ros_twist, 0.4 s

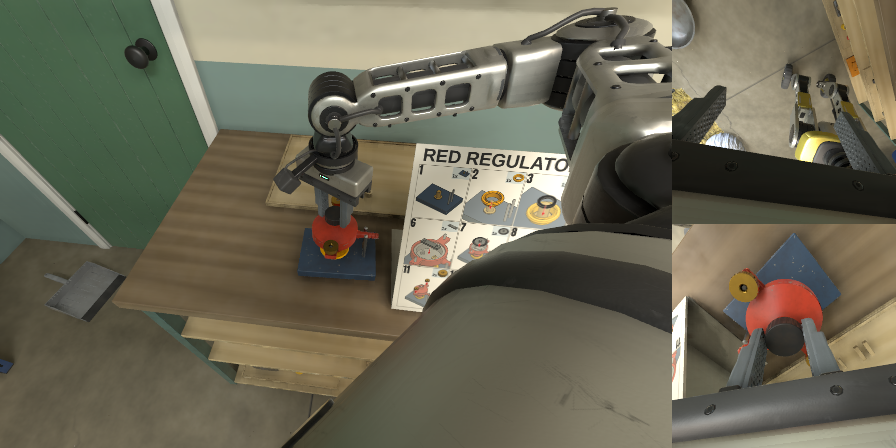R 369 -277 936, 0 0 -100, 97 25 0, 36. L 292 278 1247, 0 0 -100, 0 -100 0, 110. Base. Head -41 51. Camera 98 -49 1343, 48 -41 -77, -65 -76 0

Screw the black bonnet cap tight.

right_twist: {linear: {x: 0.000, y: 0.001, z: 0.000}, angular: {x: 0.01, y: -0.01, z: 0.00}}
right_gripper: {position: 0.075}
left_twist: {linear: {x: 0.000, y: 0.000, z: 0.000}, angular: {x: 0.00, y: 0.00, z: 0.00}}
left_gripper: {position: 0.110}
cmd_vel: {linear: {x: 0.000, y: 0.000}, angular: {z: 0.000}}
head: {pan: 0.00, tilt: 0.00}
